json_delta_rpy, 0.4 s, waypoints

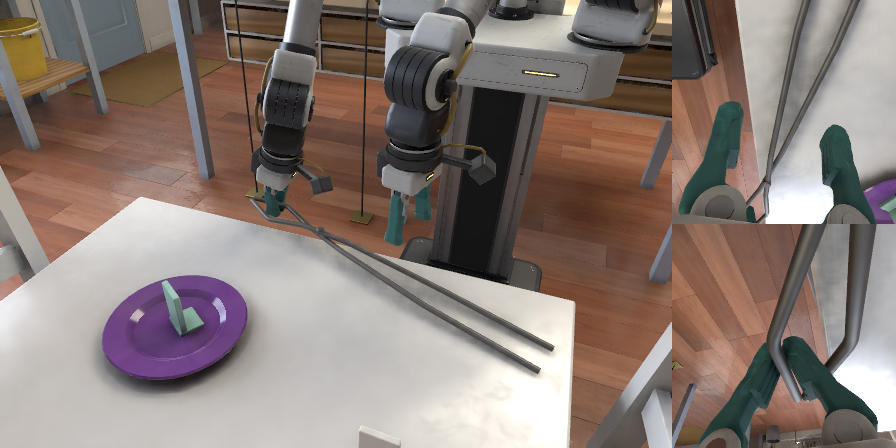R 471 -274 751, -2 -20 -98, 100 0 -3, 0. L 542 -27 831, 1 2 -100, 97 -26 1, 58. Camera 1098 109 1227, -75 -33 -58, -39 92 -1

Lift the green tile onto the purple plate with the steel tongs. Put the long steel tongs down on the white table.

{"right": {"position": {"x": 0.2, "y": -0.2, "z": -20.6}, "rotation": {"roll": 1.3, "pitch": -1.2, "yaw": 0.0}}, "left": {"position": {"x": -9.4, "y": 4.8, "z": 19.7}, "rotation": {"roll": 0.2, "pitch": 0.2, "yaw": 0.0}}}
